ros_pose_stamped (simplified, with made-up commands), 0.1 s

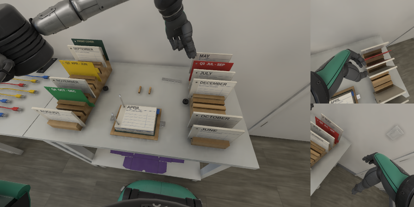R 404 -404 258, 1 1 -100, 100 0 1, 96, tips 15 -12 123, 21 106 124, 4 106 125, -13 107 122, -28 104 102. L 554 -55 213, -41 -48 -77, -89 2 46, 18, tips 15 -30 125, 24 -63 125, 6 -63 126, -10 -40 66, -22 -39 60. Base. Head 8 45. Camera 144 11 464, 59 10 -80, 14 -99 -2
right_pose: {position: {x: 0.4040, y: -0.4040, z: 0.2579}, orientation: {x: -0.705, y: -0.709, z: -0.007, w: 0.001}}
right_gripper: {position: 0.0960}
right_thumb: {thumb_x: 0.0150, thumb_y: -0.0120, thumb_z: 0.1231}
right_index: {index_x: 0.0211, index_y: 0.1056, index_z: 0.1242}
right_middle: {middle_x: 0.0040, middle_y: 0.1063, middle_z: 0.1253}
right_ring: {ring_x: -0.0125, ring_y: 0.1067, ring_z: 0.1216}
right_little: {little_x: -0.0281, little_y: 0.1044, little_z: 0.1022}
left_pose: {position: {x: 0.5535, y: -0.0548, z: 0.2131}, orientation: {x: 0.701, y: -0.628, z: 0.009, w: 0.337}}
left_gripper: {position: 0.0177}
left_thumb: {thumb_x: 0.0151, thumb_y: -0.0305, thumb_z: 0.1247}
left_index: {index_x: 0.0240, index_y: -0.0631, index_z: 0.1254}
left_middle: {middle_x: 0.0062, middle_y: -0.0633, middle_z: 0.1258}
left_ring: {ring_x: -0.0100, ring_y: -0.0400, ring_z: 0.0662}
left_little: {little_x: -0.0215, little_y: -0.0394, little_z: 0.0596}
base: {forward: 0.0000, left: 0.0000, turn_left: 0.000}
head: {pan: 0.139, tilt: 0.785}

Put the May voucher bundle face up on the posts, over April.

right_pose: {position: {x: 0.4040, y: -0.4039, z: 0.2579}, orientation: {x: -0.705, y: -0.709, z: -0.008, w: 0.001}}
right_thumb: {thumb_x: 0.0149, thumb_y: -0.0120, thumb_z: 0.1231}
left_pose: {position: {x: 0.5865, y: -0.0920, z: 0.2252}, orientation: {x: 0.709, y: -0.643, z: 0.072, w: 0.282}}
left_thumb: {thumb_x: 0.0153, thumb_y: -0.0304, thumb_z: 0.1248}
left_index: {index_x: 0.0240, index_y: -0.0629, index_z: 0.1253}
left_middle: {middle_x: 0.0062, middle_y: -0.0633, middle_z: 0.1259}
left_little: {little_x: -0.0208, little_y: -0.0395, little_z: 0.0591}
base: {forward: 0.0002, left: 0.0001, turn_left: 0.000}
head: {pan: 0.140, tilt: 0.784}
